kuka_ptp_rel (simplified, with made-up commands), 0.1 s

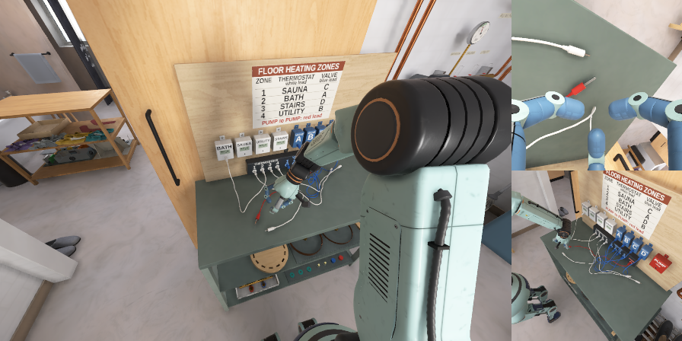R joints 13 18 112 35 53 -124, 424 9 135, 2 44 -90, 6 89 44, 28, tips 0 -22 133, 19 11 133, -19 11 133. Torso joints 277. Base. Camera 53 186 685, 72 -21 -66, -28 -96 0

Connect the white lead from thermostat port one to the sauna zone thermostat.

PTP_REL {A1 0.25, A2 2.58, A3 0.36, A4 0.83, A5 -1.49, A6 -3.72}
